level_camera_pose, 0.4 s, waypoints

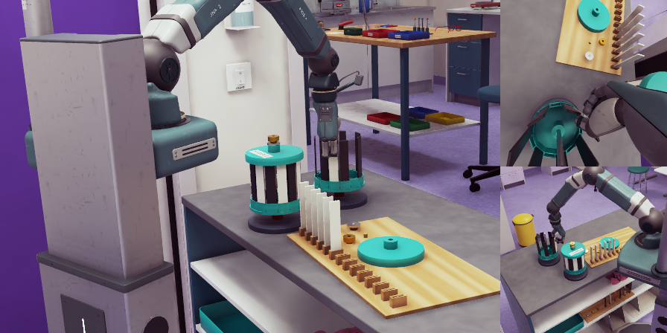R 189 469 1917, 16 80 58, -21 60 -77, 0, tips 17 48 121, 22 56 98, 4 59 103. Base. Camera 628, -2 25 97, 100 6 0
R547617729516580558479560423000t500500500i500500500m500500500 B500500500

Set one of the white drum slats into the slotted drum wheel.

R547617729516580558479560423008t497486504m500501500
